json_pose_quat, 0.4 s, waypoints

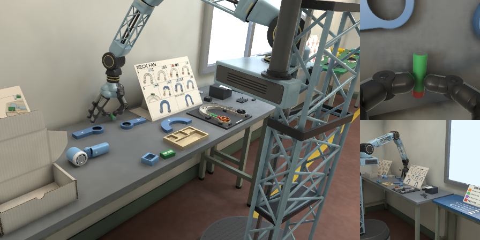R 702 392 32, 1 6 -100, 6 100 7, 10, tips 0 -19 157, 30 104 172, 0 15 159, -30 101 173. Base. Camera -572 961 626, 72 -57 -40, -59 -80 7
{"arm": {"position": [0.702, 0.392, 0.032], "rotation": [0.004, 0.028, 0.999, 0.033], "gripper": 0.010, "thumb": [0.000, -0.019, 0.157], "index": [0.030, 0.104, 0.172], "middle": [0.000, 0.015, 0.159], "ring": [-0.030, 0.101, 0.173]}, "base": [0.000, 0.000, 0.000]}

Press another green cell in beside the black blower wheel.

{"arm": {"position": [0.622, 0.323, 0.070], "rotation": [0.008, 0.224, 0.974, 0.028], "gripper": 0.000, "thumb": [0.000, -0.017, 0.156], "index": [0.030, 0.108, 0.170], "middle": [0.000, 0.012, 0.158], "ring": [-0.030, 0.104, 0.172]}}
